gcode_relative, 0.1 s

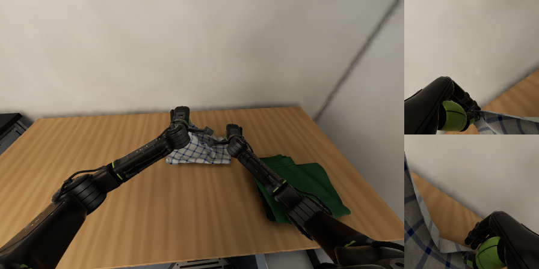R 647 -202 828, 45 -9 -89, 87 -17 46, 9, tips 16 33 124, 21 58 126, 4 57 126, -12 57 122, -27 59 109. L 635 11 963, 56 -2 -83, -83 4 -56, 0, tips 16 -42 125, 22 -50 126, 6 -47 126, -12 -47 122, -27 -49 110. Base. Head -6 46. Camera 104 -9 1418, 69 -7 -72, -10 -100 0

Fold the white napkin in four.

T1 G91 G1 X-0.9 Y-0.4 Z0.7 A0.0 B0.0 C0.0 S1.1
T1 M100 (thumb) -0.9 1.9 -0.2
T1 M100 (index) 0.0 -2.4 0.1
T1 M100 (middle) 0.0 -1.9 0.1
T1 M100 (ring) 0.0 -1.6 0.0
T1 M100 (little) 0.0 -1.7 0.0
T2 G91 G1 X0.0 Y0.0 Z0.0 A0.0 B0.0 C0.0 S0.5
